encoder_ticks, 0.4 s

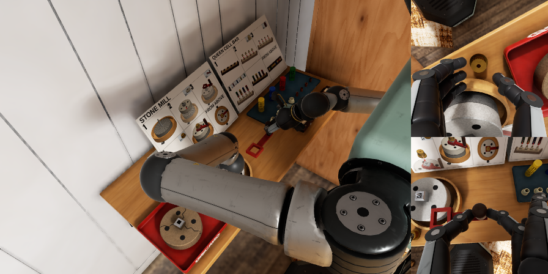R joints -4 35 -24 134 -24 -80 155, 475 -186 209, 64 -2 -77, -2 -100 2, 16, tips 0 -17 145, 23 86 142, 0 17 146, -23 78 145. L joints 83 17 -123 97 -56 -11 47, 439 82 71, 0 0 -100, 54 84 0, 41, tips 0 30 145, 23 -29 146, 0 -29 147, -23 -29 147. Torso joints 905. Base. Camera 72 479 1038, 50 -44 -74, -75 -65 -13
2004,2446,1770,3567,1772,1139,3816,16,0,-17,145,23,86,142,0,17,146,-23,78,145,2994,2241,647,3156,1413,1923,2579,41,0,30,145,23,-29,146,0,-29,147,-23,-29,147,905,0,0,2048

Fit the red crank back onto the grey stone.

2235,2397,1524,3425,1943,1085,3796,1,0,7,133,23,89,140,0,-16,128,-23,78,145,2994,2242,646,3159,1413,1921,2581,41,0,31,145,23,-29,147,0,-29,147,-23,-29,147,905,0,0,2048
